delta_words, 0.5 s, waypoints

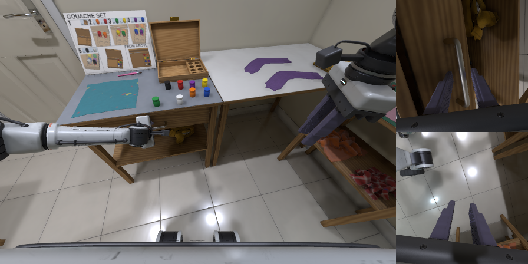R 295 285 228, 0 100 0, 25 0 97, 30. L -239 523 464, -16 67 72, 14 74 -66, 38. Base. Head 0 50. Camera 1167, 0 77 64, 100 0 0

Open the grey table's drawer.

L right 0 tipaway 0 close 38 B500500500
